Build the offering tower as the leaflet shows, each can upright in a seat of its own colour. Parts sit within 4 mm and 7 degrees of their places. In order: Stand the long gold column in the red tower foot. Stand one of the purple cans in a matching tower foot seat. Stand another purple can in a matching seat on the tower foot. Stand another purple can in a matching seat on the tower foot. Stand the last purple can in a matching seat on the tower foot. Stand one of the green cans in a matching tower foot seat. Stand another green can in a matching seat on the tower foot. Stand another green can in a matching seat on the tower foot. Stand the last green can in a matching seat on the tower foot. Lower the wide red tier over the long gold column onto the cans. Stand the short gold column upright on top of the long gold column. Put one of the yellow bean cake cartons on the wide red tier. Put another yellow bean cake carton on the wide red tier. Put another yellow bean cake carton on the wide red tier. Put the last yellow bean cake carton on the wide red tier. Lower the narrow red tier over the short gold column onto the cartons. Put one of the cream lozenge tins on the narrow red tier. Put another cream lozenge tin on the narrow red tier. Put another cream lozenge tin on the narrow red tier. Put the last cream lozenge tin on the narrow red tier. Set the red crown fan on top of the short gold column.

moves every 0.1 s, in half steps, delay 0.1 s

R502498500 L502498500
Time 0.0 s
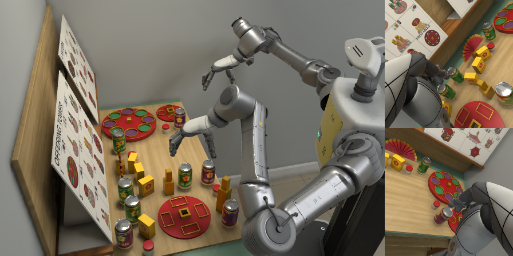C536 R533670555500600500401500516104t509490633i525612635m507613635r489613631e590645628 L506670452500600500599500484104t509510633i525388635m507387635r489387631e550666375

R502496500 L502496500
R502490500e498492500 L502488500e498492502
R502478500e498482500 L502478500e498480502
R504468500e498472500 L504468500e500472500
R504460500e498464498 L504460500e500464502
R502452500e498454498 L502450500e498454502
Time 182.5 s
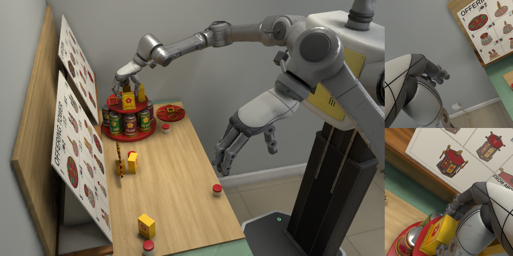C536 R437684558501600500403500474045t513518634i526580636m507580635r489546560e536635613 L529610379500600500590500543104t509510633i525388635m507387635r489387631e609607340

R502496500i500501500m500501500
Rt500500499i500501500
Rt500498500i500502500m500502500
Rt499495500i500506500m500507500r500499502
Rt499492500i500509500m500510500r500499506
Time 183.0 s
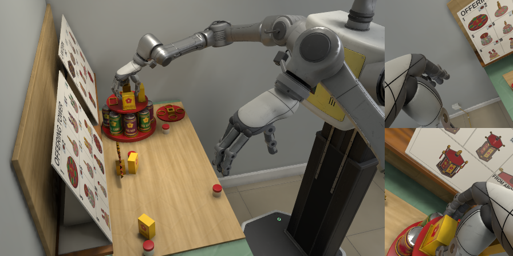C536 R437684558501600500403500474050t513516633i526582635m507582635r489546560e536634613 L529610379500600500590500543104t509510633i525388635m507387635r489387631e609607340

Ri500509500r500499507
Rr500499506
Rr500499505
Rt500500501m499501500r500498504
R504486498r500499503
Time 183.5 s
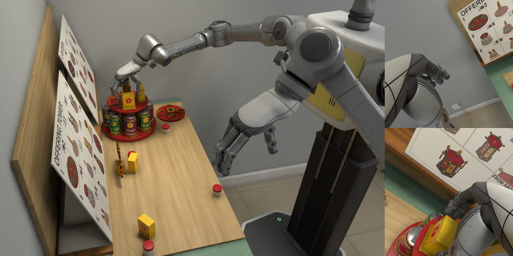C536 R437684558501600500403500474067t512509633i526592635m507592635r489544568e536634613 L529610379500600500590500543104t509510633i525388635m507387635r489387631e609607340

R504470494500502500500
R508462480500504500500
R513462460500508502500
R519474432498514502500
R524488410498518500500
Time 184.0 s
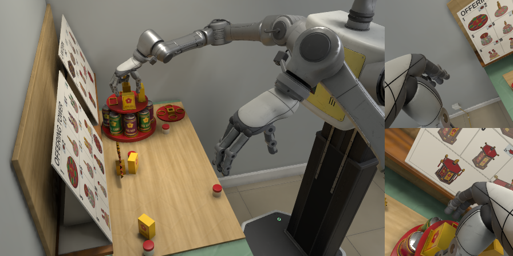C536 R438678555500600500403500476068t512509634i526593635m506593635r489543571e535633613 L529610379500600500590500543104t509510633i525388635m507387635r489387631e609607340

R528502395498520500500
R530512391498520502500
R530520391498520502500
R530524393498520502500
R530526393498520502500
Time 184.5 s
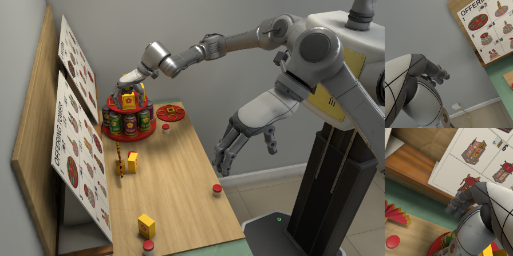C536 R444679528499600498400498495068t512509634i526593635m506593635r489543571e527646598 L529610379500600500590500543104t509510633i525388635m507387635r489387631e609607340

R530528393498522500500e470550405
R530528393498522500500
R528528395498520500500
R530530395498520500500
R530530395498520502500
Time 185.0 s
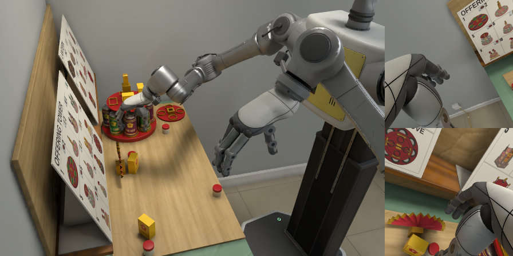C536 R451686500497600496401498515068t512509634i526593635m506593635r489543571e520660574 L529610378500600500590500543104t509510633i525388635m507387635r489387631e609607340

R528528397496520502500e492530392
R528528395496520502500e494522392
R528528397498520500500e500518388
R530530397498520500500e506516386
R528530397496522502500e512510388
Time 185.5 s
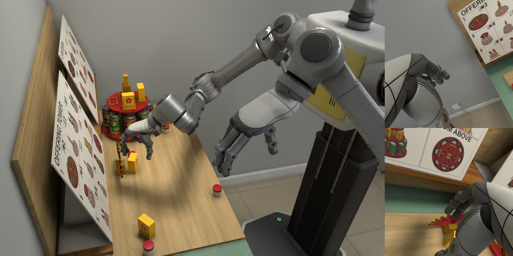C536 R458695472496600494406498533068t512509634i526593635m506593635r489543571e519668545 L529610378500600500590500543104t509510633i525388635m507387635r489387631e609607340

R528530395496522502500e516504386
R528528397496520500500e520496386
R530530399496520500500e522492388
R528530401496520502500e526486389
R526532405496518502500e528480393
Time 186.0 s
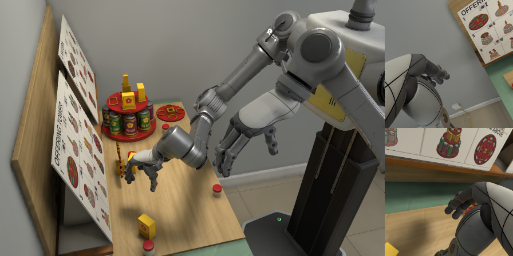C536 R465703444494600493414499551068t512509634i526593635m506593635r489543571e523669516 L529610378500600500590500543104t509510633i525388635m507387635r489387631e610607340

R522528422496516500500
R519526440496512500500
R511522462496508502500
R506522484
R502514498
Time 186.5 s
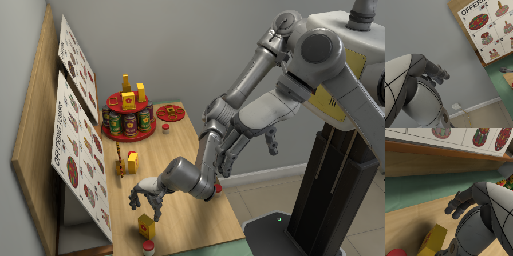C536 R470711424493599491422500562068t512509634i526593635m506593635r489543571e530664494 L529610378500600500590500543104t509510633i525388635m507387635r489387631e609607340

hold
hold
hold
hold
hold
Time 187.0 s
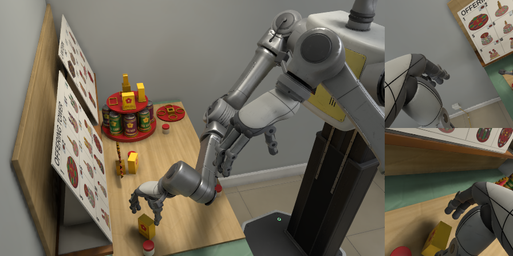C536 R470713424492599491422500563068t512509634i526593635m506593635r489543571e531664494 L529610378500600500590500543104t509510633i525388635m507387635r489387631e609607340

R500498504
hold
R500498504
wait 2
R502508504
R502516506i500498500m500498500
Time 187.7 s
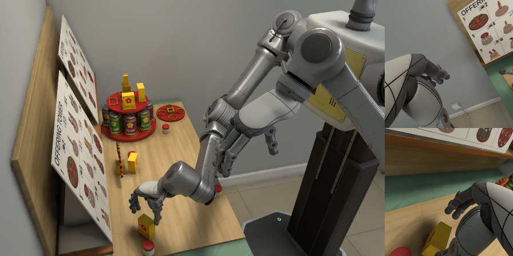C536 R469713424492599491422500562068t512509634i526593635m506593635r489543571e531664494 L529610378500600500590500543104t509510633i525388635m507387635r489387631e609607340

R504522506t500503500i500495500m500495500
R502524504
R502524502i500495500m500495500
R502518502t500503500i500495500m500495500
R502510504t501503500i500495500m500495500
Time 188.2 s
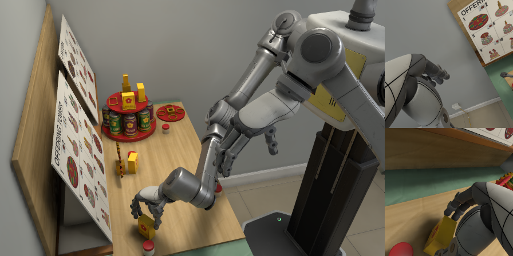C536 R470720424492599491422500562059t512512634i526587635m506587635r489543571e532666493 L529610378500600500590500543104t509510633i525388635m507387635r489387631e609607340

Rt501503500i500495500m500495500
R500498504500502498500t501504500i500495500m500495500
Rt501504500i500495500m500495500
R502498502500500500500t501504500i500495500m500495500
Rt500502500i500499500m500499500
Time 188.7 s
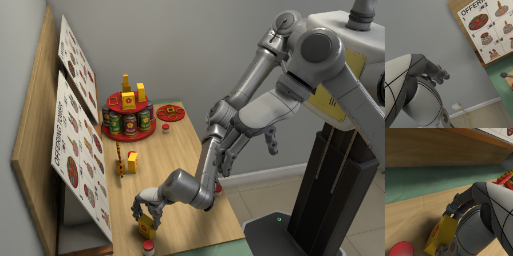C536 R470721424493599491422500563048t513516634i526580636m506580636r489543571e533665493 L529610378500600500590500543104t509510633i525388635m507387635r489387631e609607340

Rt501509499i499496499m500497499r500500499
Rt501518497i499493498m500493497r500500497
Rt502522496i499490498m500491497
Rt501521496m500491497r500500497
R500494504t501521496i499488498m500489497r500500497
R500486508t501521496r500500497
R500478514500498500500t501521496r500500497
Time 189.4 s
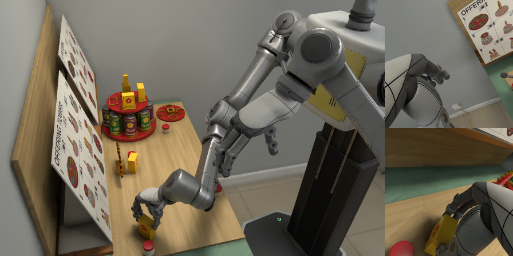C536 R470720424493599491422500563045t513518634i526579635m507579635r489544567e533666493 L529610378500600500590500543104t509510633i525388635m507387635r489387631e609607340

R497474532500494500500t501521496i498489498r500501497
R495470550500492500500t501521496r500501497e477514554
R491464572502490498500t501522496r500501497e471516575
R488458588504486498500t501521496r500501498e472518587
R486454598504484498500t501521496r500501498e474516595
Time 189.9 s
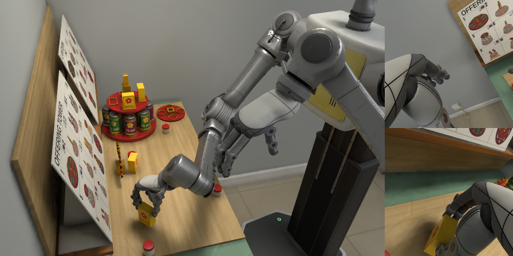C536 R469714434493599491419500558045t513518634i526578635m507579635r489545562e529669505 L529610378500600500590500543104t509510633i525388635m507387635r489387631e609607340

R486454600504484498500t501521496r500501499e476510596
R486454602504484498500t501521496i499489498r500501499e478504598
R486454604504484498500t501522496e480498598
R486454604504484498500t501521496e484492598
R486454604504484498500t501521496e486488596
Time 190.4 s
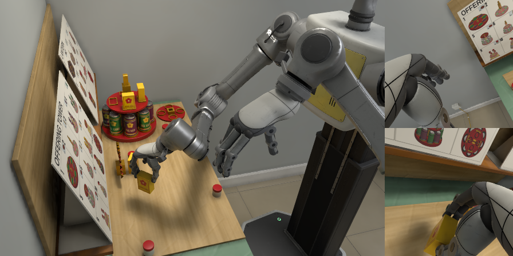C536 R465702460495600493411499546045t513518634i526578636m507579635r489546560e523672532 L529610378500600500590500543104t509510633i525388635m507387635r489387631e610607340

R486454604504484498500t501521496e488484596
R486456604504484496500t501521496e492480596
R486454604502484496500t501522496e496474596
R486454602502484498500t501522496e500470594
R486454602504484498500t501521496e502466594
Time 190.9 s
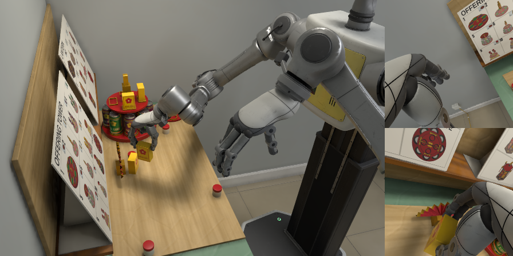C536 R462691487498600495405500532045t513518634i526578636m507579635r489546560e521668559 L529610378500600500590500543104t509510633i525388635m507387635r489387631e610607340

R488454604504486498500t501521496e506462592
R488454602502484498500t501521496e512458592
R486454602502484498500t501522496e516454590
R486454602502484498500t501522496e518450588
R488454602502484498500t501521496
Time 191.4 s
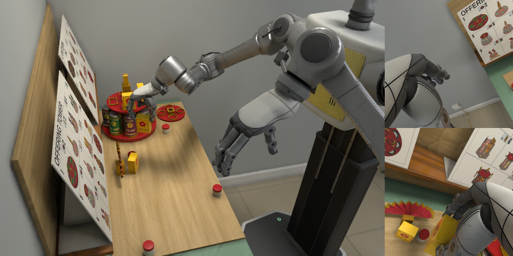C536 R458679514500600497402501518045t513518634i526578636m507579635r489546560e525658584 L529610378500600500590500543104t509510633i525388635m507387635r489387631e610607340

R488454602502484498500t501521496
R488452602504484498500t501521496
R488452602504486498500t501522496
R488454600502486498500t501522496
R488454600502484498500t501521496
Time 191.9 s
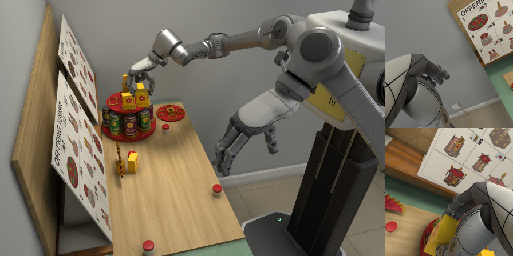C536 R454667541503600500400503503045t513518634i526578636m507579635r489546560e533644606 L529610379500600500590500543104t509510633i525388635m507387635r489387631e610607340

R486456600502484498500t501521496
R482460602502484498500t501521496
R478468604502484496500t501522496
R472482603502484496500t501522496
R464500597502484498500t501521496
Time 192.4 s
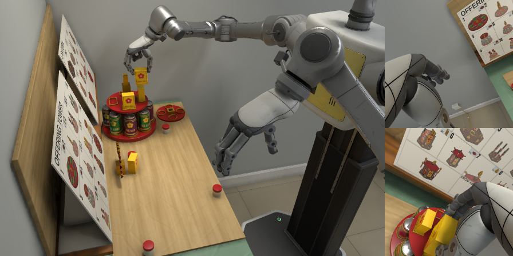C536 R450657568505600501401505488045t513518634i526578636m507579635r489546560e543630619 L529610379500600500590500543104t509510633i525388635m507387635r489387631e609607340

R454524581502486500500t501521496
R447546561502490500500t501521496
R447566537502492500500t501522496
R448574517502494500500t501522496
R458568505t501521496
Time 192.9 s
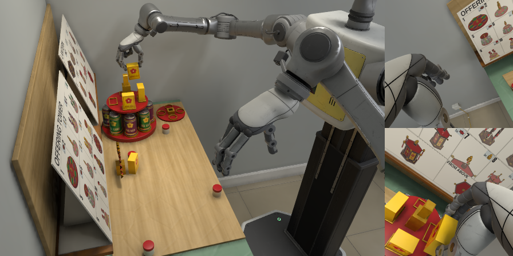C536 R437666587507600503403508476045t513518634i526578636m507579635r489546560e541629618 L529610379500600500590500543104t509510633i525388635m507387635r489387631e609607340

R470556497t501521496
R480542492t501521496
R486530490502500502500t501521496
R494516494t501521496
R500504496t501521496
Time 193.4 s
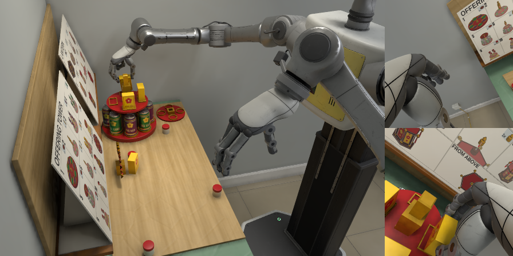C536 R429680588508600503403508475045t513518634i526578636m507579635r489546560e535636611 L529610379500600500590500543104t509510633i525388635m507387635r489387631e610607340

Rt501521496
Rt501521496
Rt501521496
Rt501521496
R504496496t501521496
Rt501521496
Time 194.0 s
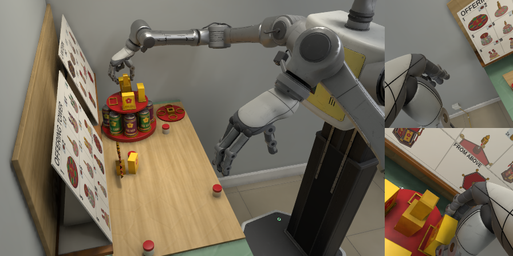C536 R428681587507600504403508475045t513518634i526578636m507579635r489546560e535637611 L529610379500600500590500543104t509510633i525388635m507387635r489387631e609607340

R504496496t501521496
Rt501521496
Rt501521496
Rt501521496
Rt501521496
R504500498498500500500t501521496i499489498
R502502498t501521496
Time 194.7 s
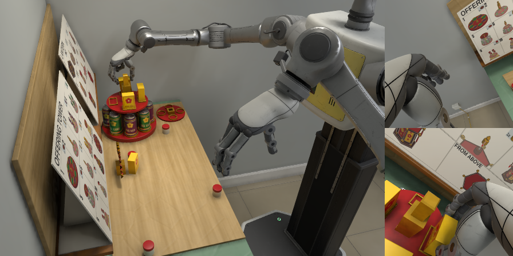C536 R428681587507600504403508475045t513518634i526578636m507579635r489546560e535637611 L529610379500600500590500543104t509510633i525388635m507387635r489387631e609607340

R502504500498500500500t501521496
R502502498t501521496
R500502494t501521496
R498500490t501522496
R500500492t501522496
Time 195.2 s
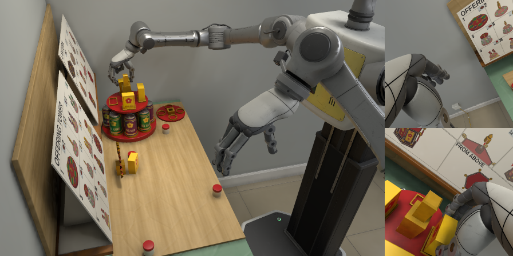C536 R428683586507600502403508475045t513518634i526578636m507579635r489546560e534638610 L529610379500600500590500543104t509510633i525388635m507387635r489387631e609607340

R502502496t501521496
R504502504494500502500t501521496
R506502510488500502500t501522496
R508502512484500504500t501522496
R508500512482500504500t501522496
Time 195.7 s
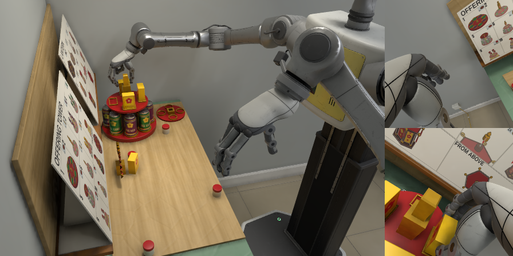C536 R428684587507600497403506475045t513518634i526578636m507579635r489546560e535639610 L529610379500600500590500543104t509510633i525388635m507387635r489387631e609607340

R506500512484500504500t501522496
R504500508488500502500t501522496
R504498504494500502500t501522496
Rt501522496
R504496500t501522496
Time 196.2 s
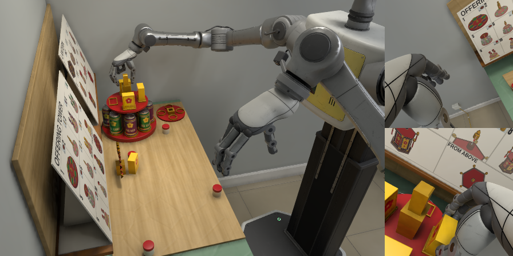C536 R428685588504599487403500474045t513518634i526578636m507579635r489546560e538640612 L529610379500600500590500543104t509510633i525388635m507387635r489387631e610607340

Rt501522496
Rt501519497i499490498m499491498
Rt500509499i500496499m500496499
Rt500499500i500501500m501500500
Rm500501500
Ri500501500
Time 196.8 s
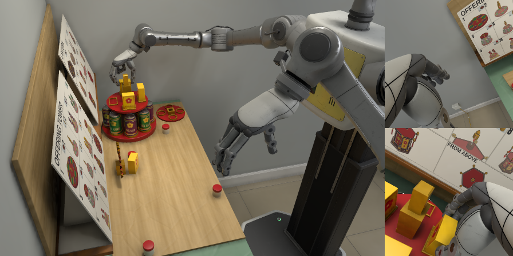C536 R428685588504599487403500474047t513516634i526579636m507580635r489546560e538640612 L529610379500600500590500543104t509510633i525388635m507387635r489387631e609607340

Rt500500499i500501500m500501500
Rt500499500i500502500m500502500
Rt499495500i500506500m500507500r500499502
Rt499493500i499510500m500510500r500499505
Rt499493500i499511500m500510500r500499506
Rt499497500r500499506
R504496498i500503500r500499505
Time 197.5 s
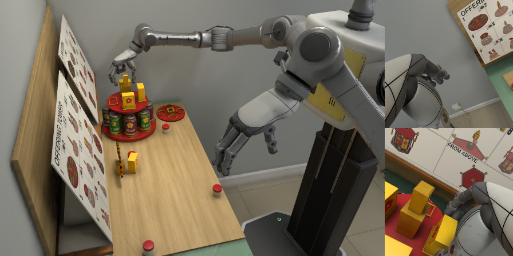C536 R428684588504599487403500474065t512509634i526590636m507590636r489545565e538640612 L529610379500600500590500543104t509510633i525388635m507387635r489387631e609607340

R504484498t500501500r500499505
R504470500r500499503
R504454496
R506440490500496500500
R511432474500490504500
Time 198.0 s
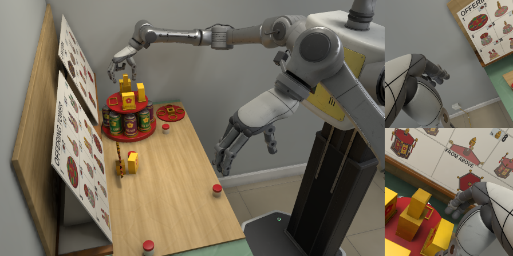C536 R428679588503599487403500474068t512509634i526593636m507593636r489543571e538638613 L529610379500600500590500543104t509510633i525388635m507387635r489387631e609607340

R517430458502484506500
R525448438504476508500
R530468421504470510500
R534494409504466512500
R536510405504464512500
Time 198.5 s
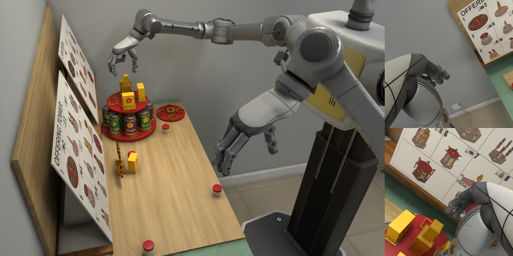C536 R433666576499599490409495458068t512509634i526593636m507593636r489543571e539634615 L529610379500600500590500543104t509510633i525388635m507387635r489387631e609607340

R536526403506462512500
R536534403506462512500
R536540403506464512500
R536542403506464512500
R536546403506464510500
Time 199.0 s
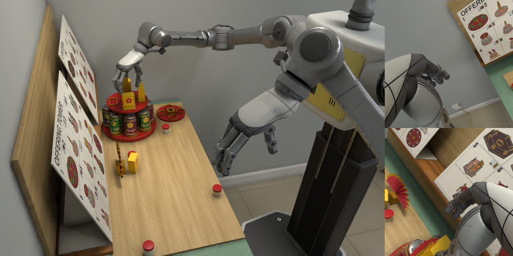C536 R441672551491599495428490431068t512509634i526593636m507593636r489543571e539641612 L529610379500600500590500543104t509510633i525388635m507387635r489387631e609607340

R536546403508462510500
R534546405510464510500
R532548405510464510500
R530552403510464510500
R528558405510466510500
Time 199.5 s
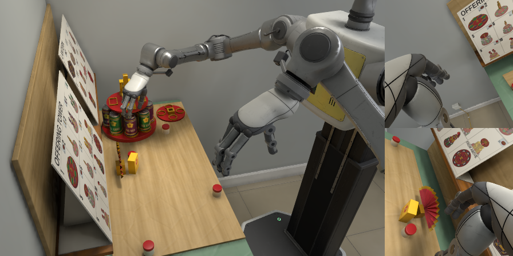C536 R449685526483599499456492411068t512509634i526593636m507593636r489543571e534649604 L529610379500600500590500543104t509510633i525388635m507387635r489387631e609607340

R520564412510468508500
R512570416510470508500
R503570430508476506500
R493566448504484504500
R487554470502490502500
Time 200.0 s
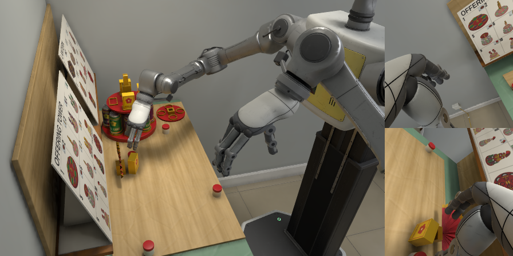C536 R452703503476597503483499401068t512509634i526593636m507593636r489543571e527657589 L529610378500600500590500543104t509510633i525388635m507387635r489387631e609607340

R486538486
R490520496500500502500
R498508500
hold
hold
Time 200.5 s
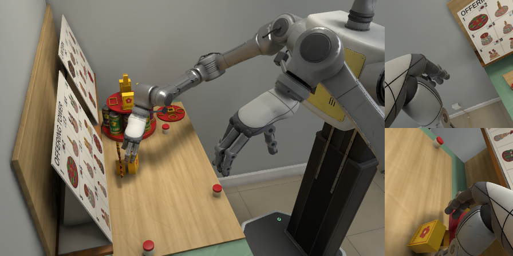C536 R449712499475597504487500401068t512509634i526593636m507593636r489543571e526660583 L529610378500600500590500543104t509510633i525388635m507387635r489387631e609607340

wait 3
R500498502
hold
R502498502
hold
hold
R502508502
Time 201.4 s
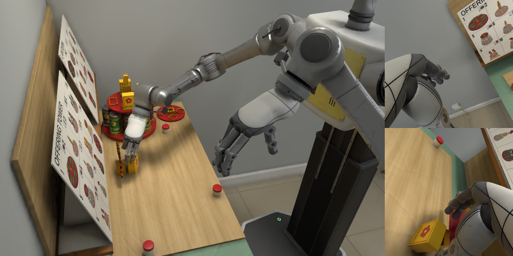C536 R449713499474597503487500401068t512509634i526593636m507593636r489543571e526660583 L529610378500600500590500543104t509510633i525388635m507387635r489387631e609607340

R502518502t500502500i500499500m500498500
R504526500t501505500i500496500m500495500
R504528500m500495500e506516484
R502526502t501505500i500496500m500495500e506516486
R502520500t501504500i500495500m500495500
